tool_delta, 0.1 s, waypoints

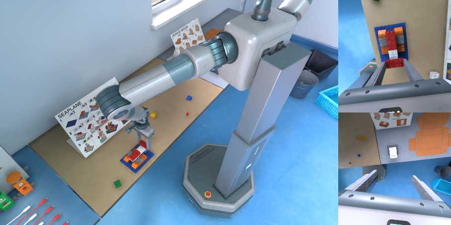R 510 618 1472, 0 100 0, 81 0 59, 128. L -142 1094 754, -1 100 0, -78 0 63, 63. Base. Camera 1168, 0 74 67, 100 0 0

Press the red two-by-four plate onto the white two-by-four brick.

R500500500500500500500 L499499510500500502490 B500500500
